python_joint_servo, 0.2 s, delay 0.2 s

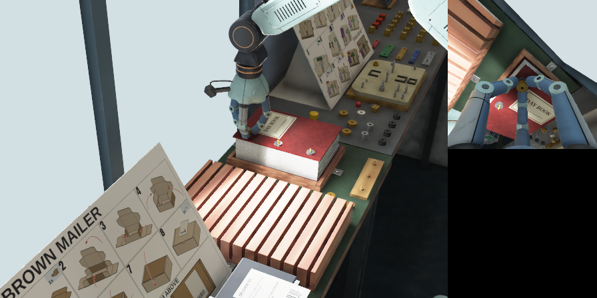R joints -15 39 81 -3 52 82, 546 153 97, 0 0 -100, 42 -91 0, 16, tips 0 -16 146, 14 7 147, -13 8 147. Torso joints 259. Base. Camera -257 1131 894, 55 -62 -56, -74 -67 0
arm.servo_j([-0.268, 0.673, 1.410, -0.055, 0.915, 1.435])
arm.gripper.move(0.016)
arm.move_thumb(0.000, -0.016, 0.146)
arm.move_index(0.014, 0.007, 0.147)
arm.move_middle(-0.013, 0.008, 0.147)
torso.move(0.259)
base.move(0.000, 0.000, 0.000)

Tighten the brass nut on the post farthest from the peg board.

arm.servo_j([-0.268, 0.673, 1.410, -0.055, 0.914, 1.456])
arm.gripper.move(0.023)
arm.move_thumb(0.000, -0.019, 0.146)
arm.move_index(0.017, 0.009, 0.146)
arm.move_middle(-0.017, 0.010, 0.146)
